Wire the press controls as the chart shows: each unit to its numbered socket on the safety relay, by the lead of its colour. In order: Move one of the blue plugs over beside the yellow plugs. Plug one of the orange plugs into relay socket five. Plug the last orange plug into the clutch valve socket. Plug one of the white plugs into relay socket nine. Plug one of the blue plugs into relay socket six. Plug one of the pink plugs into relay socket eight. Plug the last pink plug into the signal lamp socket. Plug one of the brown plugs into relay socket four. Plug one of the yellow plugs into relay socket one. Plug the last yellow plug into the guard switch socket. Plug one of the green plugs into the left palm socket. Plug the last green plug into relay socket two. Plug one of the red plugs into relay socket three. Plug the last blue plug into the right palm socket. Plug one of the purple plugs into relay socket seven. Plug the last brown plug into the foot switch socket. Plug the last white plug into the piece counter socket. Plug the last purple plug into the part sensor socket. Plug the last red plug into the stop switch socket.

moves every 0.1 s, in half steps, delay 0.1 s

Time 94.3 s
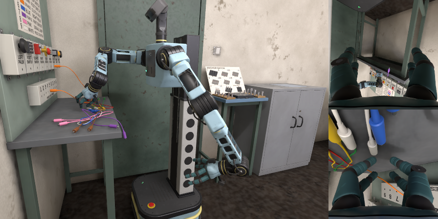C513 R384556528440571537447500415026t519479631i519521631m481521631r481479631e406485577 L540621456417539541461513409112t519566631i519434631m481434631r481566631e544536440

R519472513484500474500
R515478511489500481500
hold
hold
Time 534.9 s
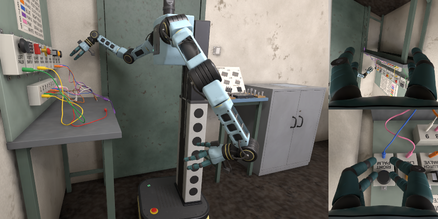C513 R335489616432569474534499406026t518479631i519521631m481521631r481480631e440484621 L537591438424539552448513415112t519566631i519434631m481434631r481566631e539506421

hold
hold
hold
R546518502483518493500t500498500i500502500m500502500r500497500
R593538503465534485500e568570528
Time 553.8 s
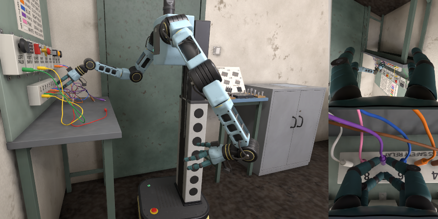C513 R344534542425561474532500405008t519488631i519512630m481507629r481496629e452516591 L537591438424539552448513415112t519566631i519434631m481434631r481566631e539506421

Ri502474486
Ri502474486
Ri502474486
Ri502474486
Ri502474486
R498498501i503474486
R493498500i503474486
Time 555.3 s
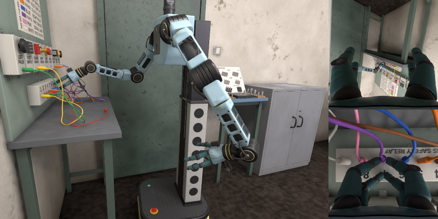C513 R342533541419551472533500405008t518488631i519512630m481507629r481496629e453517591 L538591438424539552448512415112t519566631i519434631m481434631r481566631e539506421

R490498497i503475486
R485498496i503475486
Ri503475486
R488496496t500517492i503474486r500519488
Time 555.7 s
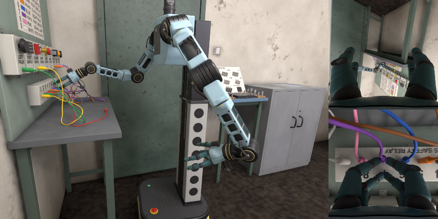C513 R342533541418550472533500405008t518488631i519511630m481507629r481496629e454517591 L538591438424539552448512415112t519566631i519434631m481434631r481566631e539506421

Ri503474486m500480489
Ri503474486
Ri503474486m500480488
Rt500514494i502478489m500483491r500516491
R494500499t500505498i501491497m500493497r500506497
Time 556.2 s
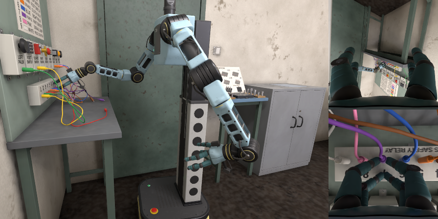C513 R342533541418550472533500405008t519488631i519511630m481507629r481496628e453517591 L538591438424539552448512415112t519566631i519434631m481434631r481566631e539506421

R500500500t500499500i500501500m500501500r500499500
R501500502t500497500i500503500m500503500r500497500
R501502502t500496500i500505500m500505500r500496500
R501506502497500510500r500496500e515510494
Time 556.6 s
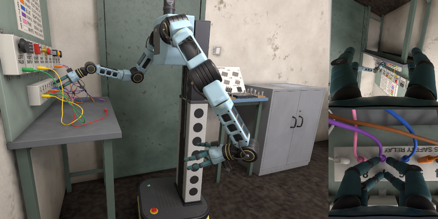C513 R341533541418549472533500405013t519485631i519514630m481509629r481494629e454517591 L537591438424539552448513415112t519566631i519434631m481434631r481566631e539506421

R504510502494498519500r500497500
R505508504494498519500i500501500m500504501r500493501
Ri500501500m500505501r500493501
R502500503r500493501
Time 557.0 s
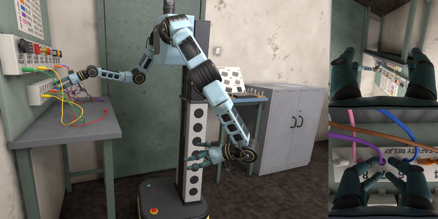C513 R342534541414541470533500406018t519482631i519517630m481513629r481489629e457519591 L537591438424539552448513415112t519566631i519434631m481434631r481566631e539506421

Rt500499500i500502501m500504501r500495501
Rm500503501
Rr500498501
Rr500498501
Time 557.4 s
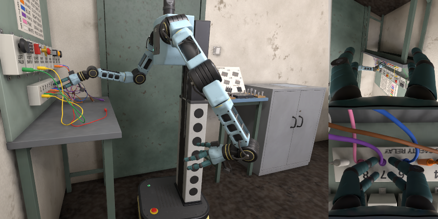C513 R342535541414540470533500406021t519481631i519518631m481517630r481483630e458519591 L537591438424539552448513415112t519566631i519434631m481434631r481566631e539506421

hold
hold
hold
hold
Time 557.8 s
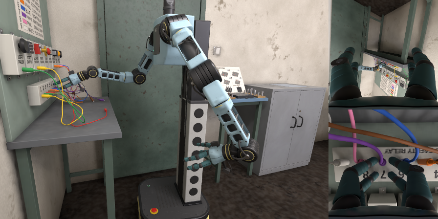C513 R342534541414540470533500406021t519481631i519518631m481518631r481482631e458519591 L537591438424539552448513415112t519566631i519434631m481434631r481566631e539506421

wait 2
R502498503497500507500t500504500i500495500m500496500r500505500
R504498502495500511500
Rt500504500i500495500m500496500r500506500
R504498502t500504500i500495500m500496500r500505500
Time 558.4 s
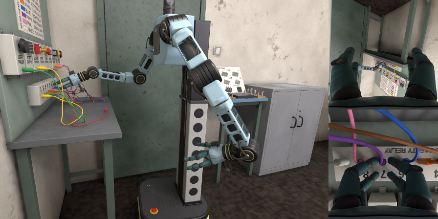C513 R342534541413537469533500406016t519484631i519516631m481516631r481484631e459520591 L537591438424539552448513415112t519566631i519434631m481434631r481566631e539506421

Rt500499500i500496500m500496500
Rt500508496i500487494m500488495r500513494
R501498502500500503500t500515493i500477488m500479489r500522488
R500496503t500519491i500474485m500477486r500525485
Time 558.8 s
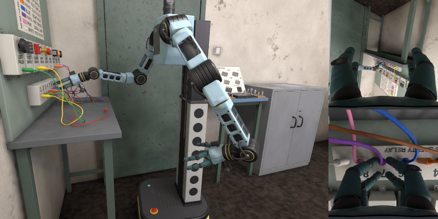C513 R342534541412536469533500406010t519486630i519511631m481508629r481493629e459520591 L537591438424539552448513415112t519566631i519434631m481434631r481566631e539506421

R496496501500500503500t500519491i500474484m500480487
R492496499t500520491i500472483m500479487r500521486
R485496496500500503500t500521490i500470482m500477486r500523485
R482496495t500523488i500467478m500474482r500526481
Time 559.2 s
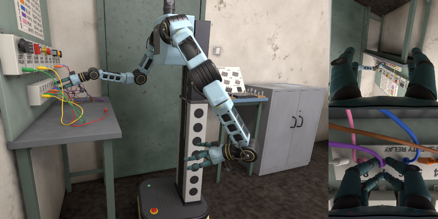C513 R342534541411534469533500406008t519487630i519511630m481506628r481496628e459520591 L538591438424539552448513415112t519566631i519434631m481434631r481566631e539506421

R479498495498500501500t500525487i500465476m500472480r500528479
R477498495
Rt499524487
R479500495
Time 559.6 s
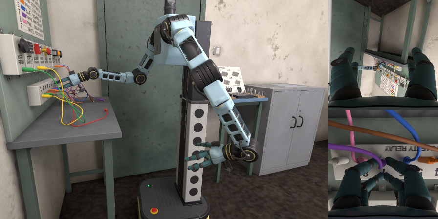C513 R341534541412535469533500406007t519487630i519510630m481505628r481496628e458520590 L538591438424539552448512415112t519566631i519434631m481434631r481566631e539506421

hold
hold
hold
R496496501
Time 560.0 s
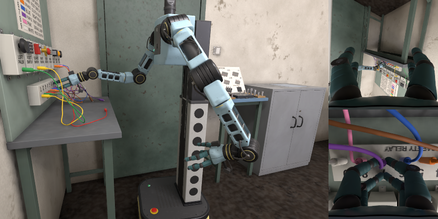C513 R340534540412535469533500406007t519487629i519510630m481505628r481496628e457519590 L538591438424539552448512415112t519566631i519434631m481434631r481566631e539506421

R505496504
R505496504
R505494504
hold
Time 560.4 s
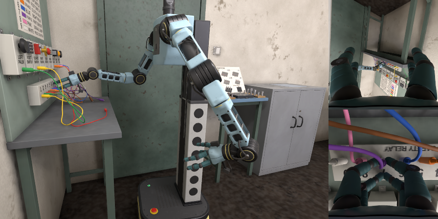C513 R341534541412534468534500406007t519487629i519511630m481505628r481496628e458520590 L537591438424539552448513415112t519566631i519434631m481434631r481566631e539506421

hold
hold
Rt500518491i500472483m500478486r500522485
R502496503t500506498i500490496m500492496r500508496
R501496502t500499500i500501500m500501500r500499500
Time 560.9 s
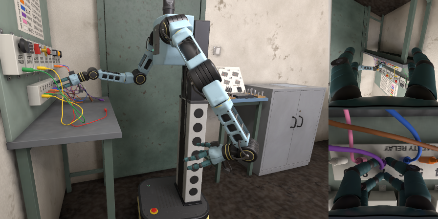C513 R341533541411534468534500406008t519487629i519511630m481506628r481496628e459520591 L537591438424539552448513415112t519566631i519434631m481434631r481566631e539506421

Rt500497500i500503500m500503500r500497500
R501498502t500495500i500504500m500505500r500495500
Rt500492501i500508500m500509502r500489502
Ri500508500m500510502r500488502
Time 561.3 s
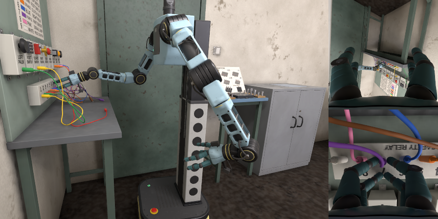C513 R341533541411534469533500406016t519483630i519515631m481509628r481492628e458520590 L537591438424539552448513415112t519566631i519434631m481434631r481566631e539506421

Rt500497501i500505500m500509502r500490502
Rr500494501
Rm500504501r500496501
hold
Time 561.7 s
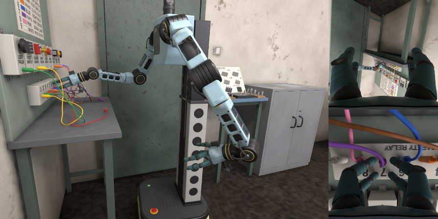C513 R341533541411534469533500406026t519479631i519521631m481519630r481481630e458520590 L537591438424539552448513415112t519566631i519434631m481434631r481566631e539506421

Rm500502501
R504498502500500497500
R517492507505500487500
R532482514509500471500
R548472520512500462500
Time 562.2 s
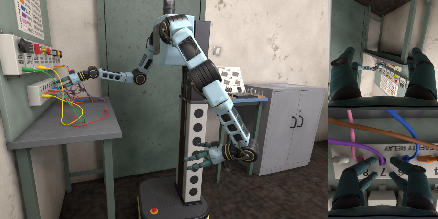C513 R342533541413538469533500406026t519479631i519521631m481521631r481479631e458520591 L537591438424539552448513415112t519566631i519434631m481434631r481566631e539506421

R559462522514500458500e486488522
R574446526516500457500
R581434528516498460500
R561448523511498470500
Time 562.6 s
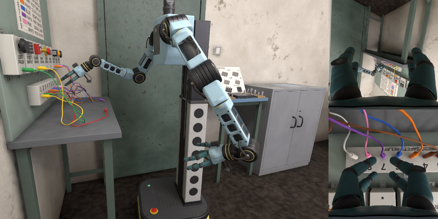C513 R354526545425561474533500406026t519479631i519521631m481521631r481479631e457518596 L537591438424539552448513415112t519566631i519434631m481434631r481566631e539506421

R532474514
hold
hold
hold
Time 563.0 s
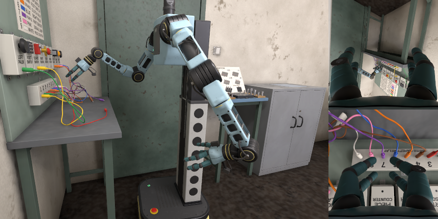C513 R359521547432569475534500406026t519479631i519521631m481521631r481479631e455516598 L537591438424539552448513415112t519566631i519434631m481434631r481566631e539506421

R544504518501520502500t500499500i500501500m500501500r500499500
R587510537500540503500
R616514550498556504500e598544507
R619518553496560505500r500499500
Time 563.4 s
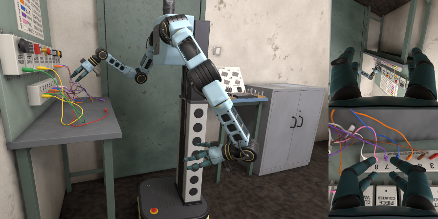C513 R368522551428568486520501402028t519478631i519522631m481522631r481479631e460519599 L537591438424539552448513415112t519566631i519434631m481434631r481566631e539506421

R596530552498564504500
R566540552501566504500
R535548549502568503500
R515552546501570502500
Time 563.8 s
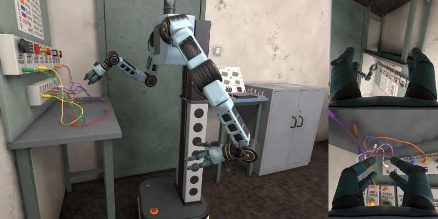C513 R384528561426566513482500402028t519478631i519522631m481522631r481478631e476525598 L538591438424539552448512415112t519566631i519434631m481434631r481566631e539506421

R504554544500570503500
R497556541501568504500
R493560539502564503500
R487566536501558502500
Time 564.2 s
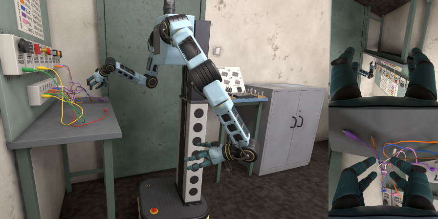C513 R385537569437565543444499417028t519478631i519522631m481522631r481478631e477527590 L537591438424539552448513415112t519566631i519434631m481434631r481566631e539506421

R480576534501548502500
R474582528500538500500
R479562519500524500500
hold
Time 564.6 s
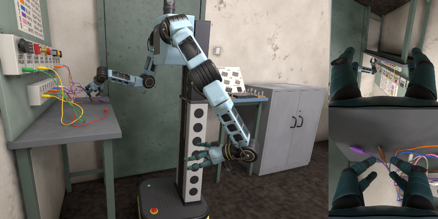C513 R381551575451564559423500437028t519478631i519522631m481522631r481478631e473526582 L537591438424539552448513415112t519566631i519434631m481434631r481566631e539506421

hold
hold
hold
R493508515502496503500t500502499i500497499m500496499r500503499
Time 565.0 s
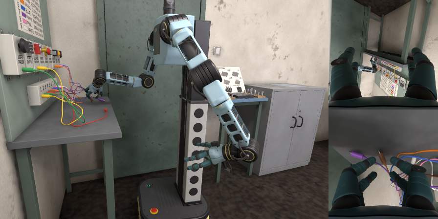C513 R381553576453564561421500439028t519478631i519522631m481522631r481478631e472526581 L537591438424539552448513415112t519566631i519434631m481434631r481566631e539506421

R485516528505492504500t500507498i500489497m500489497r500511497
R479520537506490505500t500503500i500495499m500495499r500505499
R478520538507490507500t500507499i500489497m500489497r500511497
R481516533507492507500t500497502i500505502m500505502r500495502
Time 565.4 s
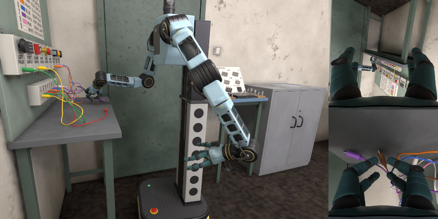C513 R378555580449561561423500436017t519482630i519516629m481515630r481484629e472526584 L537591438424539552448513415112t519566631i519434631m481434631r481566631e539506421

R482512527t500497501
R485508523503498505500
R485504520503500505500
Rm500502500
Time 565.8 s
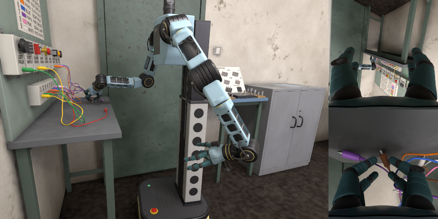C513 R374558585445557561425499434024t519480631i519520631m481519631r481480631e472526587 L537591438424539552448513415112t519566631i519434631m481434631r481566631e539506421

hold
R500500503
hold
hold
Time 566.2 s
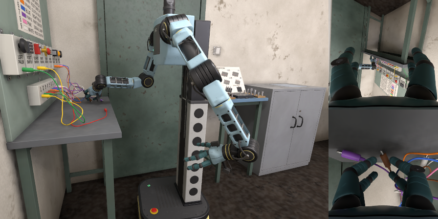C513 R374558586445556562425499434025t519480631i519520631m481520631r481479631e471525587 L537591438424539552448513415112t519566631i519434631m481434631r481566631e539506421

Rm500489498r500511498
Rm500485495r500515495
Rm500485495r500515495
Rm500486494r500514494
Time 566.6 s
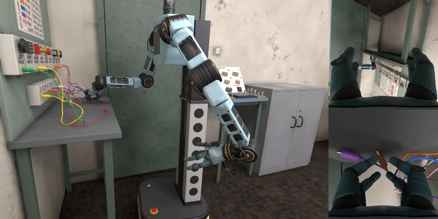C513 R373558586445556562425499434025t519480631i519520631m481511629r481489629e471525587 L537591438424539552448513415112t519566631i519434631m481434631r481566631e539506421

Rm500487494r500513494
hold
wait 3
R497502507
R493504510
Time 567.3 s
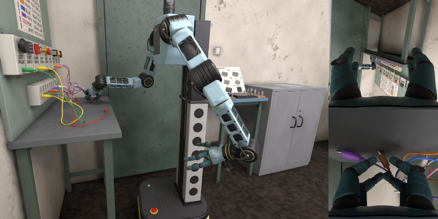C513 R373558586445556562425499434025t519480631i519520631m481506627r481494627e471525587 L537591438424539552448513415112t519566631i519434631m481434631r481566631e539506421

R489504515
R488504514
hold
hold
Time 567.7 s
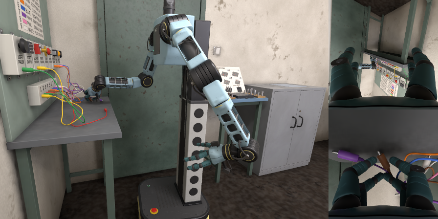C513 R371559588445556562425499434025t519480631i519520631m481506627r481494627e470525588 L537591438424539552448513415112t519566631i519434631m481434631r481566631e539506421

hold
R497500507t500505500i500495500m500507504r500494504
R494500509
R494500509t500505500i500494500m500506504
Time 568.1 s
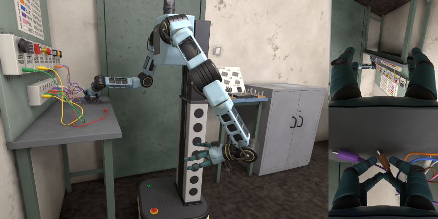C513 R371559588445556562425499434021t519482631i519519631m481507628r481492628e470525588 L537591438424539552448513415112t519566631i519434631m481434631r481566631e539506421

Rt500503500i500499500m500504502
Rt500510496i500483493m500488495r500513494
Rt500519491i500470485m500474486r500527485
Rt500522489i500465480m500471482r500530481
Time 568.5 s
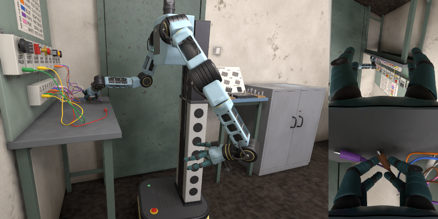C513 R370559589445556562425499434013t519486631i519515631m481506629r481493629e469525588 L537591438424539552448513415112t519566631i519434631m481434631r481566631e539506421

Rt500518491i500471484m500477486r500524486
Rt500516492i500473485m500480487r500522487
Rt500515493i500475487m500481489r500520488
Rt500514494i500476488m500482490r500519489
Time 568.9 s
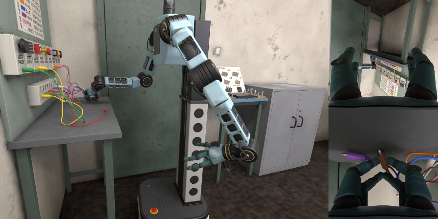C513 R370559589445556562425499434010t519488629i519514630m481505628r481495629e469525588 L537591438424539552448513415112t519566631i519434631m481434631r481566631e539506421

Rm500483490
Rt499513494i500477488r500518490
Ri500477489m500484491
Ri500478489
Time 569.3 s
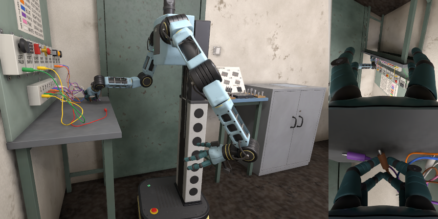C513 R370559589445556562425499434010t519488630i519514631m481505628r481494629e469525588 L537591438424539552448513415112t519566631i519434631m481434631r481566631e539506421

Rt500513495r500517491
hold
hold
Rt500512495i500479490m500485492
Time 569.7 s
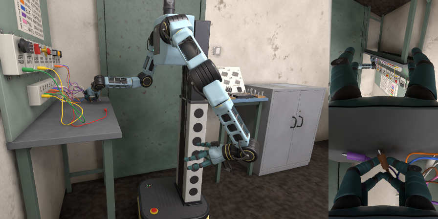C513 R370559589445556562425499434010t518488630i519514631m481505628r481494629e469525588 L537591438424539552448513415112t519566631i519434631m481434631r481566631e539506421

Rr500516492
Ri500480491m500486493r500515492
Rt500511495i500481491m500487493
hold
Rt500511496i500481492r500514493
hold
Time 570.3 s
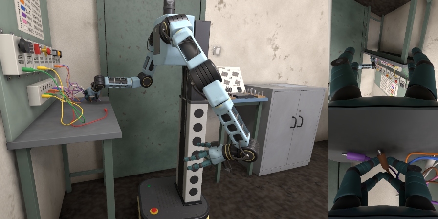C513 R370559589445556562425499434010t519487630i519514631m481505629r481494629e469525588 L537591438424539552448513415112t519566631i519434631m481434631r481566631e539506421

hold
hold
Rt500510496i500482492m500488494r500513493
R502498499i500483493m500489495r500512494
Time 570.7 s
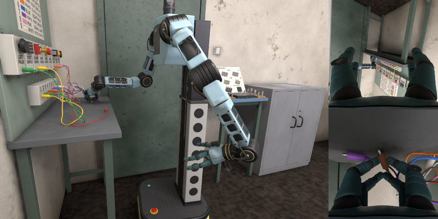C513 R370559589445556562425499434011t519487630i519514631m481505629r481494629e469525588 L537591438424539552448513415112t519566631i519434631m481434631r481566631e539506421

R514492485498500497500t500509496i500484493
R525484470494502495500m500490495
R533480457493504493500t500509497r500511495
R534480454490504493500
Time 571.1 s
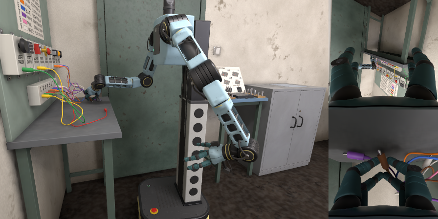C513 R372557586446558561425500434011t519487630i519514631m481505629r481494629e470525587 L537591438424539552448513415112t519566631i519434631m481434631r481566631e539506421

R534482451489504491500
R535484449488506489500
R534486444484508487500i500485494m500491496r500511495
R535488441480510485500t500508497i500486494m500492496r500510495
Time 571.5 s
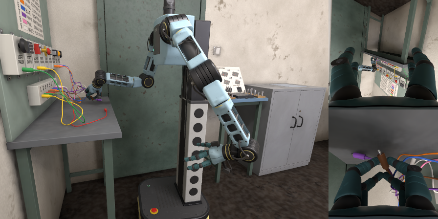C513 R379554577451564558423499436011t519487630i519514631m481505629r481494629e472526583 L537591438424539552448513415112t519566631i519434631m481434631r481566631e539506421

R535490439477510485500i500487495m500492497r500509496
R534492437476510483500t500507497m500493497r500508496
R532492438476510483500i500488495
R532494438477510482500m500494497r500508497
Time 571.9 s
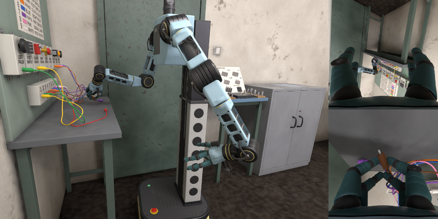C513 R385553566460576552420498441011t519487630i519514631m481505629r481494629e472526574 L537591438424539552448513415112t519566631i519434631m481434631r481566631e539506421

R535494439477510482500t500506498i500488496
R532494441478510483500e490490465
R523496459485508489500t500507498i500487495m500493497r500509496e492494481
R512498482
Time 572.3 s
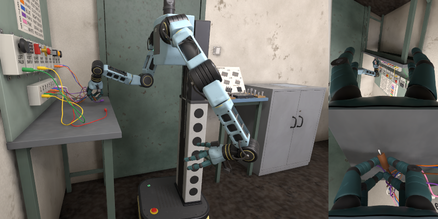C513 R391552554472586542416499446011t519487630i519515631m481506629r481494630e471524567 L537591438424539552448513415112t519566631i519434631m481434631r481566631e539506421

Ri500488495m500494497r500508496
Rt500506498i500489496m500495498r500507497
Rt500505498i500490496m500496498r500505497
Rt500504499i500491497m500497499r500504498
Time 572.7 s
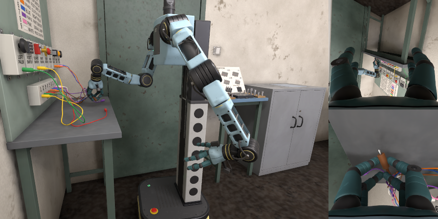C513 R393552552475588540415500448011t519487631i519515631m481506629r481494630e470524566 L537591438424539552448513415112t519566631i519434631m481434631r481566631e539506421

Ri500492497
Rm500498499r500504499
hold
Rt500504499i500493498r500503499
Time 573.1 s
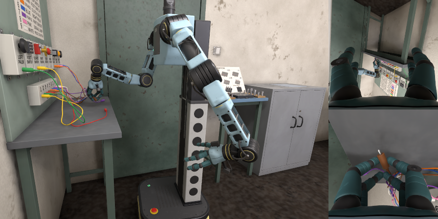C513 R393552552475588540415500448012t519487631i519515631m481506629r481493630e470524566 L537591438424539552448513415112t519566631i519434631m481434631r481566631e539506421

Rt500503499i500494498m500499500
Ri500495498m500499500r500502499
Rt500502499m500501500r500501499
Ri500496499m500501500r500501500
Rr500501500
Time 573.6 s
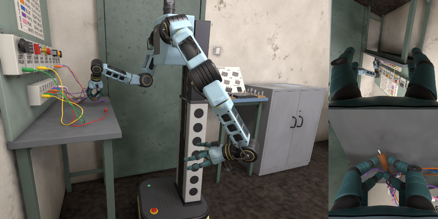C513 R393552552475588540415500448013t518487631i519516631m481506630r481493630e470524566 L537591438424539552448513415112t519566631i519434631m481434631r481566631e539506421

Rt500503499i500494498m500499500r500502499
Rt500504499i500491497m500497499r500504498
hold
hold
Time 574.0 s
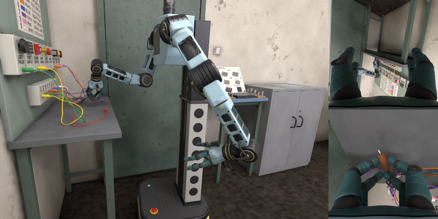C513 R393552552475588540415500448013t518487631i519516631m481506630r481493630e470524566 L537591438424539552448513415112t519566631i519434631m481434631r481566631e539506421

Ri500493498m500498499r500503499
Rt500503499m500499500
Ri500494498r500502500
Rt500502499i500495498m500501500r500501499
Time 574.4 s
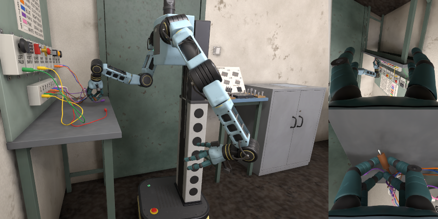C513 R393552552475588540415500448013t518487631i519515632m481506630r481493630e470524566 L537591438424539552448513415112t519566631i519434631m481434631r481566631e539506421

Ri500495499r500501500
Ri500496499
Ri500494498
Rt500503499i500492497m500498499r500503498
